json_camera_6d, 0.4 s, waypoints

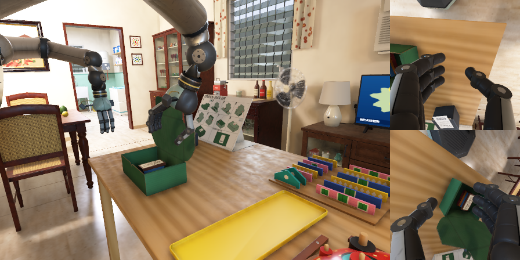R -81 8 650, -41 83 38, -84 -50 19, 60, tips 0 -40 145, 23 38 146, 0 38 147, -23 38 146. L -419 -6 1057, 9 98 18, -56 -10 82, 34, tips 0 26 145, 23 -25 147, 0 -25 147, -23 -25 147. Base. Camera 411, -4 -97 -25
{"right": {"position": [-0.081, 0.008, 0.650], "rotation": [-0.347, 0.240, -0.907, -0.842, -0.505, 0.188], "gripper": 0.060, "thumb": [0.000, -0.040, 0.145], "index": [0.023, 0.038, 0.146], "middle": [0.000, 0.038, 0.147], "ring": [-0.023, 0.038, 0.146]}, "left": {"position": [-0.419, -0.006, 1.057], "rotation": [-0.825, 0.178, -0.537, -0.557, -0.096, 0.825], "gripper": 0.034, "thumb": [0.000, 0.026, 0.145], "index": [0.023, -0.025, 0.147], "middle": [0.000, -0.025, 0.147], "ring": [-0.023, -0.025, 0.147]}, "base": [0.000, 0.000, 0.000]}

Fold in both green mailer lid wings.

{"right": {"position": [-0.075, 0.004, 0.655], "rotation": [-0.315, 0.305, -0.899, -0.857, -0.497, 0.132], "gripper": 0.059, "thumb": [0.000, -0.038, 0.145], "index": [0.023, 0.036, 0.146], "middle": [0.000, 0.037, 0.147], "ring": [-0.023, 0.036, 0.146]}, "left": {"position": [-0.419, -0.006, 1.057], "rotation": [-0.825, 0.177, -0.537, -0.557, -0.096, 0.825], "gripper": 0.033, "thumb": [0.000, 0.026, 0.145], "index": [0.023, -0.025, 0.147], "middle": [0.000, -0.024, 0.147], "ring": [-0.023, -0.024, 0.147]}, "base": [0.000, 0.000, 0.000]}
